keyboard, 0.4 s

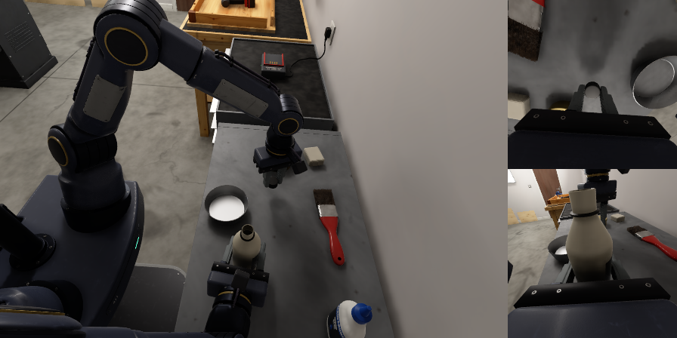R 19 556 263, 18 26 95, 98 0 -19, 57. L 87 565 462, 0 100 1, -94 0 -35, 28. Camera 619, 4 75 66, 100 -6 0

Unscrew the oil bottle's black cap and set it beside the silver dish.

R> x7 L> f33 w1 x9
